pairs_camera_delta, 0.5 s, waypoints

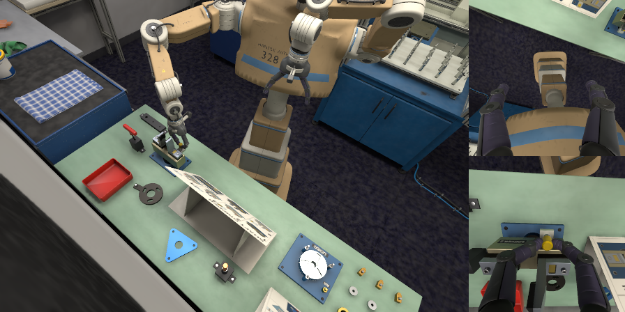R -238 -52 1117, -4 58 81, 79 52 -34, 11, tips 0 -13 145, 0 14 146. L 182 -211 877, -6 57 82, -95 -29 13, 126, tips 0 75 146, 0 -74 147. Base. Camera 1004, 6 -57 -82

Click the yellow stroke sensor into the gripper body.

R: position x=-1 y=+3 z=+4 grip=-11 thumb thumb_x=+0 thumb_y=+25 thumb_z=-13 index index_x=+0 index_y=-39 index_z=-24 | L: position x=+0 y=+0 z=+0 rotation rx=+0.0 ry=-0.1 rz=+0.0 | base forward=-1 left=+0 turn_left=-0.1
